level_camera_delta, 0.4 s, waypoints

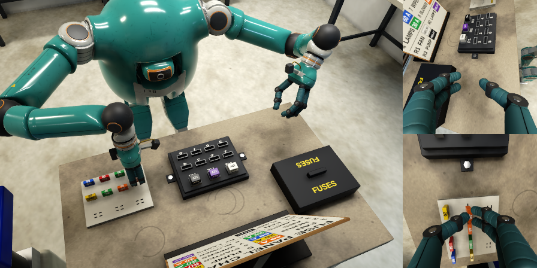R -176 747 423, 4 100 -9, 34 -10 -94, 2, tips 0 -9 144, 12 10 146, -12 10 146. L 259 662 613, -42 78 -45, -43 27 86, 32, tips 0 25 145, 12 -24 147, -12 -24 147. Base. Camera 814, 1 79 61, 100 -1 0

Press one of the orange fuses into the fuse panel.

R573470525500500500498t500532477i500471483m500473485 L500500500500500500501t500500500i500500500m500500500 B500500500
